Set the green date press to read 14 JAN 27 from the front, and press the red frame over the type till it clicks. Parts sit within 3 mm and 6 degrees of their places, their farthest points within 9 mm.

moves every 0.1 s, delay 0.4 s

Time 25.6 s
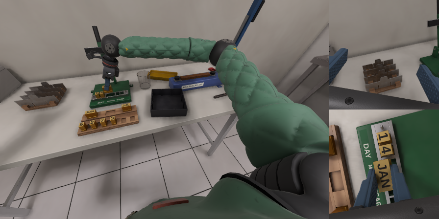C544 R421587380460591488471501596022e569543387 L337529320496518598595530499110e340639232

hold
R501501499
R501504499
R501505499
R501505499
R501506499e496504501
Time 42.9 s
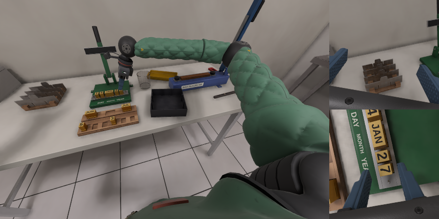C544 R438585385460591489473500596042e585543385 L336529320496518598595530499110e341639232

R558495498500518500500e552497479
R556495498500518500500e550497477
R556496498500518500500e548501475
R558495498500519500500e548502472
R559495498500518500500e548502469
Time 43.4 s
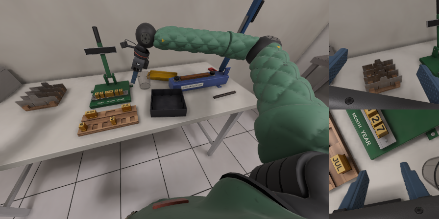C544 R465575384459591502504500600059e613536375 L336529320496518598595530499110e340639232

R559495498499518499500
R559495498499518499500
R557495498500518500500
R555496498500518500500
R551496498500516499500e534504466
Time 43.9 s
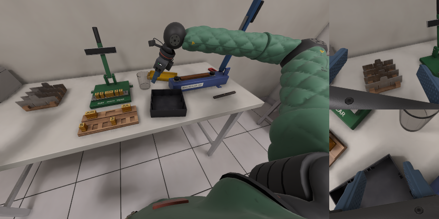C544 R492573384461591514533500594059e635536362 L336530320496518598595530499110e340640232

R540496498499513499500
R527497498500509499500
R513499499
R504499499500501500500
hold
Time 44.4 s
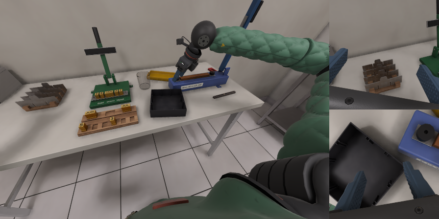C544 R521571383468591526562500578059e660540340 L336529321496518598595530499110e340640233

hold
R500498499
hold
hold
R499498499
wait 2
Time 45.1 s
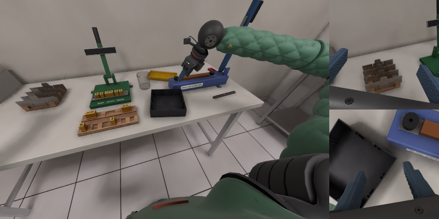C544 R525571383469591527565500576059e662540337 L336529321496518598595530499110e340640233

hold
B499498501
B496492505
B492484510
B488475515
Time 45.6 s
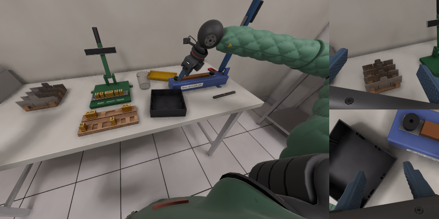C544 R524571383469591527565500576059e662540337 L336529321496518598595530499110e340640232

B484467520
B480459525
B477453529
B475447532
B473443534
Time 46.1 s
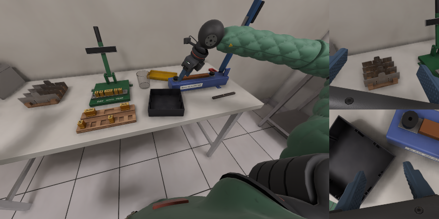C544 R525571383469591527565500576059e663540337 L336530321496518598595530498110e341639233

B471437538
B470436539
B470436538
B470437537
B471439537
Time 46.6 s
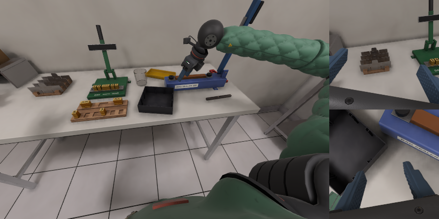C544 R525571383469591527565500576059e663540337 L336530321496518598595530498110e341640233

B472441536
B475446533
B478453529
B480459525
B483466521
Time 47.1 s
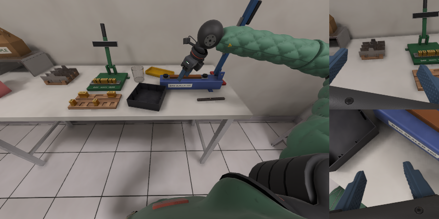C544 R524571383469591527565500576059e662540338 L336530321496518598595530499110e340640233

B488474516
B492483510
B496492504
hold
hold
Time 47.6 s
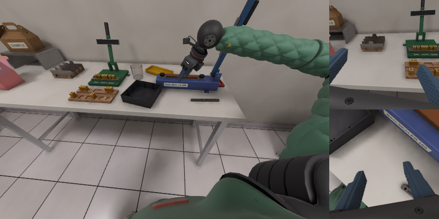C544 R524571383469591527565500576059e661540338 L335529321496518598595530499110e339640233

hold
hold
R510499498500502500500
R521500499500505500500
R534500499499508500500
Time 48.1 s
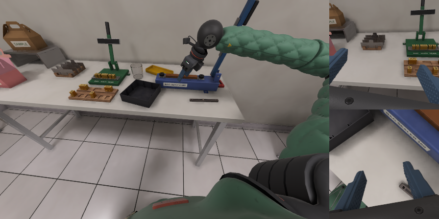C544 R524571383469591527565500576059e662540337 L336530321496518598595530499110e340640232

R545500499499510500500
R553501499499511499500
R555501499499512499500 L500499499
R556501499499513499500
R554501498499512499500
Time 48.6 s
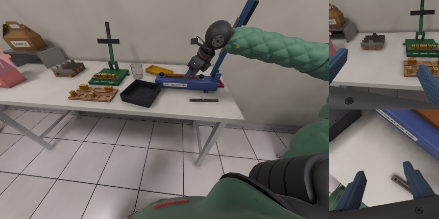C544 R537571383472591529573501568059e670544326 L336529321496518598595530499110e340640232

R554502498499512499500
R555502498499513499500
R556501499499513499500e514511459
R555500499499513499500e511513463 Le500501501
R555501501498513499500e508512468
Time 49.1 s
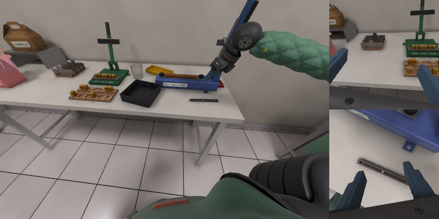C544 R566573383480592533586501551059e683550302 L336529321496518598595530499110e340640233

R554501504498512499500e506509472
R553503510497512499500
R551503517497512499500
R546504526496512498500
R539504534495511498500
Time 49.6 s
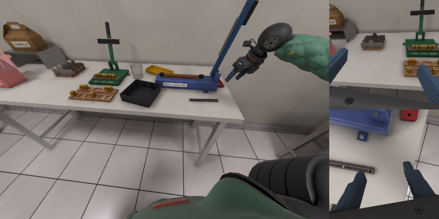C544 R595574384489594533596501529059e689556281 L336529321496518598595530499110e340640233

R529504541495509498500
R521504545494507499500
R513503549494505499500
R507503551494504499500
R504503551495503499500
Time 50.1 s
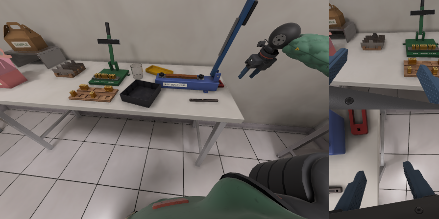C544 R617577397496596528599501511059e689556280 L335529321496518598595530499110e340640233

R502503551495503499500
R496503550494502499500
R488504548494502499500e471489555
R475504539495502499500e471488551
R465502528496502499500
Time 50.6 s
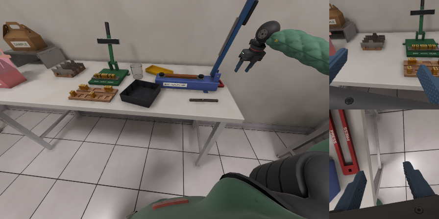C544 R624580423499599517600501502059e683551302 L335529321496518598595530499110e340640233

R457503516496501500500
R457503508497500500500
R465502503
R476500501499500500500
R488499499
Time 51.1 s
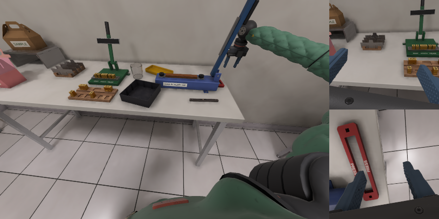C544 R611583444500600505600500498059e668546329 L336529321496518598595530499110e340639232

hold
hold
hold
hold
R498506496
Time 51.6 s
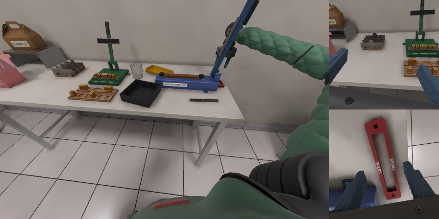C544 R600584445500600503600500498059e664545335 L336529320496518598595530499110e340639232

R497515493
R497527490
R498533488
R499532489
R499525491
R499519494
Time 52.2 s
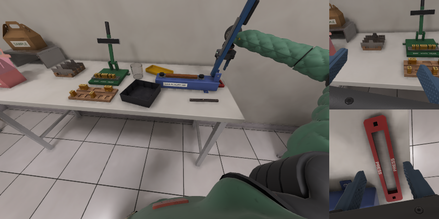C544 R599591443500600503600500498059e665547333 L336529321496518598595530499110e340639232

R499514496
hold
R499501498
hold
R500498499
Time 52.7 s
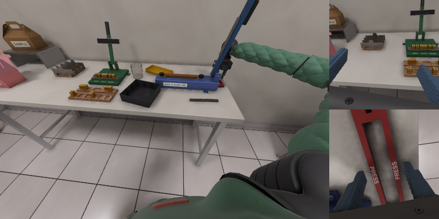C544 R599605439500600503600500498059e667550331 L336529321496518598595530499110e340640232

R500497499501500500460
R500498499501500500460
R499498499500500500460
R499498499500500500460
R499498499500500500490
R500498499500500500490
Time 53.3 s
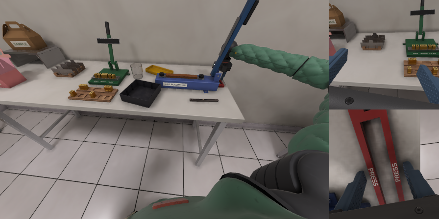C544 R599605439500600504600500498055e667550330 L336529321496518598595530499110e340640232

R500498499500500500490
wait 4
R499489500e495494506
R500478502
R505465505
R513461505
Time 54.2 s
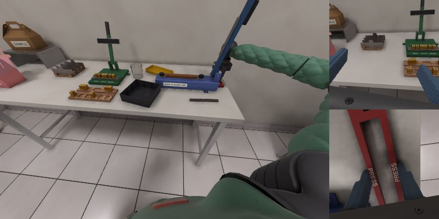C544 R599605439500600504600500498041e668551330 L336529321496518598595530499110e340639232

R529467499
R543479490
R548486478500499500500
R541488468500497499500
R525489457500494499500
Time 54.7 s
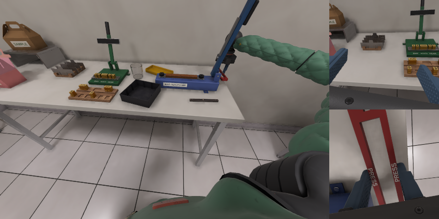C544 R605591441500600504600500499041e668547329 L336530321496518598595530499110e340640232

R509491450500492500500
R498491446500492500500
R494492445499492500500
R492492444499491500500
R492492444499491500500
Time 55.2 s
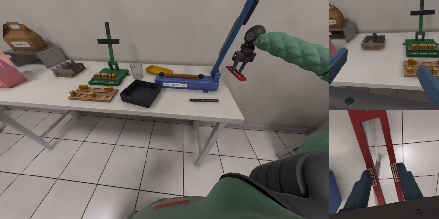C544 R622586424500600504600500506041e679550310 L335529321496518598595530499110e340640232

R491493444499491500500e510509467 Le500500500
R489493445499490501500
R482492448499489501500
R475493451499488500500
R465493458500487500500
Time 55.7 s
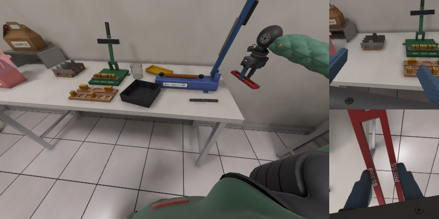C544 R619583398500600504598499520041e686552294 L336529321496518598595530499110e340640233

R456493467500485500500
R449494480499485500500
R444495490499485500500
R443496500499486501500
R445497505500487501500
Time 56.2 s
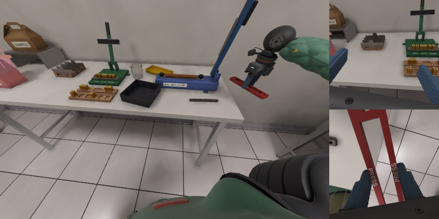C544 R605579373499600504590499543041e689555281 L335529321496518598595530499110e340640233

R444497507500487500500
R445497508500488500500
R446497509500488501500e472486555
R445497509500488501500e468483555
R445496508501488500500
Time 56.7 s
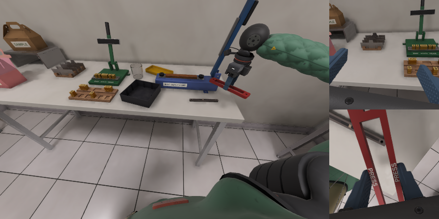C544 R579578372498600503578500563041e684551300 L336530321496518598595530499110e340640233

R445497508501487500500
R446497509500487501500
R447497509500488501500
R447497508500488500500e457489546
R446497508501488500500
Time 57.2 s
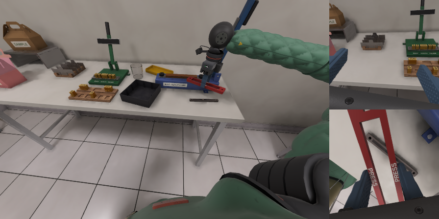C544 R547577378498600502560499580041e665542333 L336530321496518598595530499110e340640232

R449497508501489500500
R452498508500489501500
R464497506500491501500
R477498503500494501500
R490498501
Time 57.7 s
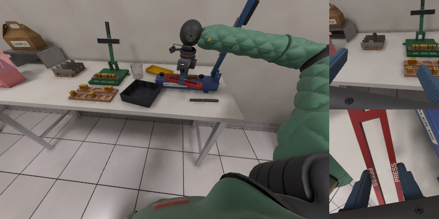C544 R522577382497600502543500590041e648538352 L336530321496518598595530499110e340640232

hold
hold
hold
hold
hold
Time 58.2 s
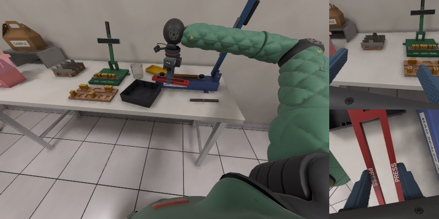C544 R508576384497600501532500595041e634536363 L336530320496518598595530499110e340639232

hold
R502499499
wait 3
R492499501500499500500e489497507
R481500504500498500500e479494513
R467500508501497500500e465496521
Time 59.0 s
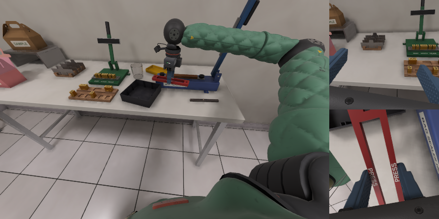C544 R508576385496600501533500595041e634536363 L336530320496518598595530499110e340640232

R457499511501497500500e457498525
R450499511500496500500e449498527
R449500512500496500500e447498525
R449500512501496500500e446499523
R449499512501496501500e446500520
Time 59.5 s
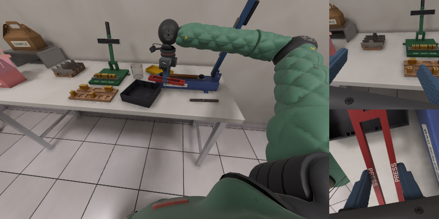C544 R498577387497600501529500596041e622534370 L336530321496518598595530499110e340640232

R449499512501496501500e447499517
R448499513501496501500
R448499515501496500500
R450500517502496500500
R451500519502496501500
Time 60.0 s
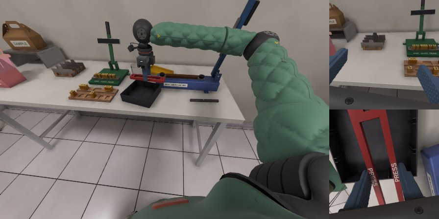C544 R471577394497600501522500597041e595532381 L336530320496518598595530499110e341639232

R452499520503497501500
R452499523504498500500
R453499525505498500500
R454500527505498500500
R456500528505498500500
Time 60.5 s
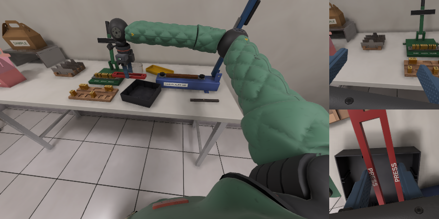C544 R443578403497600502515498599041e568532386 L336529320496518598595530499110e341639232

R457500530506499500500e445498494
R456500532507499500500
R457499532507499500500
R457501532506499500500
R464510528506499500500
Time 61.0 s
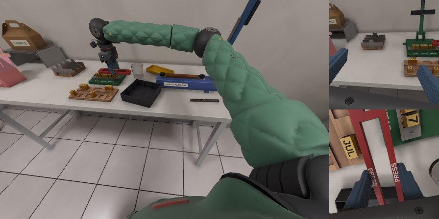C544 R418579417498600509512491599041e541530385 L337529320496518598595530499110e341639232

R473520521505499501500
R487522512
R497519505
R502509501
R502502499
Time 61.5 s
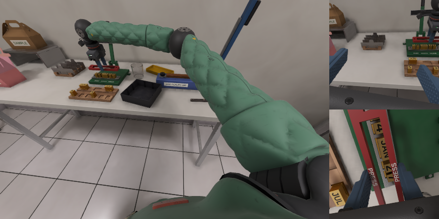C544 R398581431499598518510482598041e520531380 L337530320496518598595530499110e341639232

hold
hold
R503502499500501500500
R504504498
R504504499
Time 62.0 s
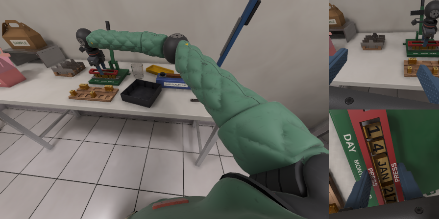C544 R394589435498598521510480597041e515535380 L337529320496518598595530499110e341639232

R502502500
R501500501
R501500502499500500500
R502500502496500501500
R502501500493500501500
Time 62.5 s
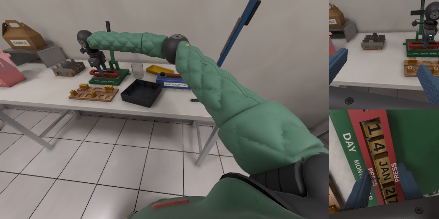C544 R395591434498598521511480597041e516536380 L337529320496518598595530499110e341639232

R502501500491500501500
R501502499490500501500
R501502498491500501500
R501502498493500501500
R501499498496500501500
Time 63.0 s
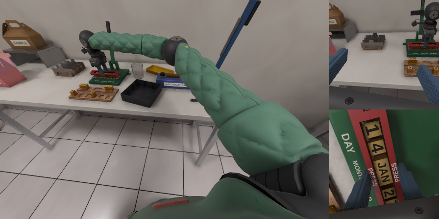C544 R395592435497599515511486598041e515538380 L337530320496518598595530499110e341639232

hold
hold
hold
hold
hold
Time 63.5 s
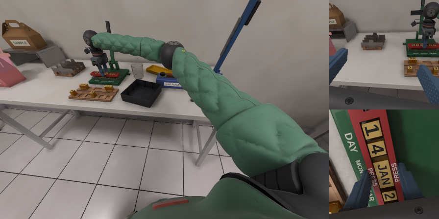C544 R395594435496600500511500599041e512542379 L337530320496518598595530499110e341639232

R502502499
R502505499
R502508499
R502509499
R502511499
R501514499
R501519500
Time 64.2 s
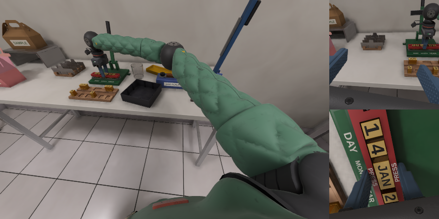C544 R395596435496600500511500599041e512542379 L337529320496518598595530499110e341639232

R500522499
R500523500
hold
hold
hold
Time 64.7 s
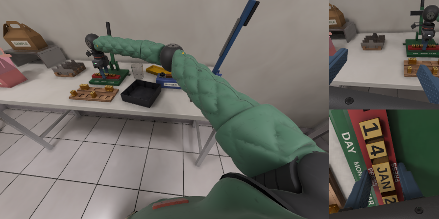C544 R394598436496600500511500599041e511544380 L337529321496518598595530499110e341639233

R501516499
R501509499
R501503499
R501497499
R501496499
hold
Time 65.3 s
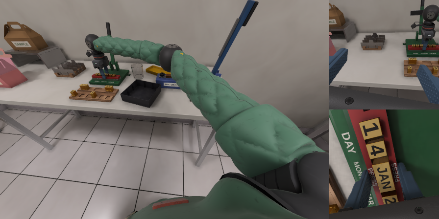C544 R394597436496600500511500599041e510545380 L336530322496518598595530499110e341640234

hold
hold
R501498499500500500522
R501499499
hold
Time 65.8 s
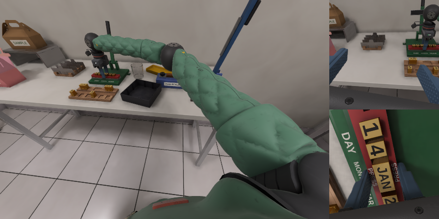C544 R395597435496600500511500599041e512543379 L337529320496518598595530499110e341639232

hold
hold
hold
hold
hold
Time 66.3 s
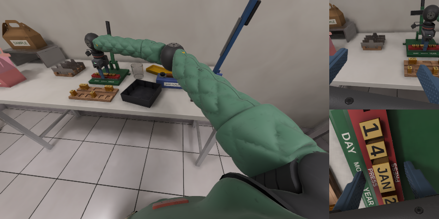C544 R395597435496600500511500599063e512544379 L337529320496518598595530499110e341639232

R502498499
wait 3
R502491499
R502481499
R502468499500500502500
R502460498500500503500
R503454496501500507500
R502452494502500512500
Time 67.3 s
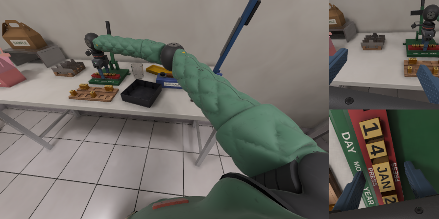C544 R395596435496600500511500599063e512543379 L337529320496518598595530499110e341639232

R504453494502500515500
R504454494502500517500
R504458494501500516500
R503462494501500514500
R502471495501499511500
